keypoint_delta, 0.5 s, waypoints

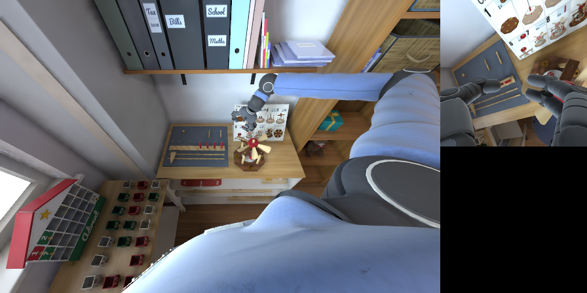R 133 687 693, -18 92 35, 82 34 -47, 46, tips 0 -35 159, 15 33 160, -15 33 160. Base. Head -23 53. Camera 979, 0 80 60, 100 0 0

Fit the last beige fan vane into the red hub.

R282500507504524454531501481t500501500i500500500m500500500 B500500500 E501500
